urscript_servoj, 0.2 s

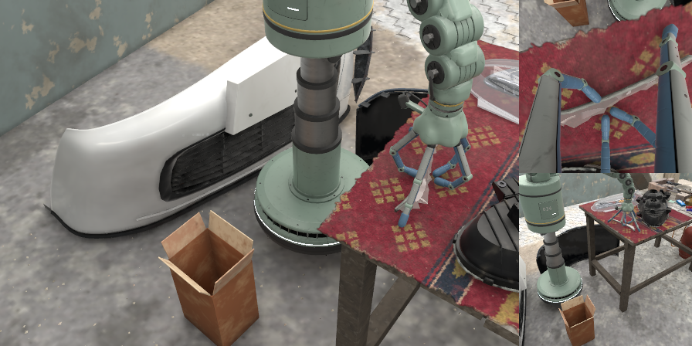R joints -41 33 -13 4 -4 22 -47, 341 512 872, 1 -1 -100, -42 91 -1, 25, tips 0 -23 166, 134 -44 169, 8 11 166, -11 15 165, -134 -44 170. Torso joints 337. Camera 1146 795 1734, -52 -48 -71, -63 78 -7
servoj([-0.7094, 0.5715, -0.2182, 0.0775, -0.0767, 0.3785, -0.8249])
rq_move(221)
set_thumb([0.000, -0.023, 0.166])
set_index([0.134, -0.044, 0.169])
set_middle([0.008, 0.011, 0.166])
set_ring([-0.011, 0.015, 0.165])
set_little([-0.134, -0.044, 0.170])
set_torso([0.337])

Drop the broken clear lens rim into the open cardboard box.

servoj([-0.6989, 0.5670, -0.2219, 0.0815, -0.0603, 0.3763, -0.8326])
rq_move(242)
set_thumb([0.000, -0.012, 0.161])
set_index([0.122, -0.039, 0.180])
set_middle([0.003, 0.004, 0.162])
set_ring([-0.006, 0.008, 0.162])
set_little([-0.121, -0.039, 0.180])
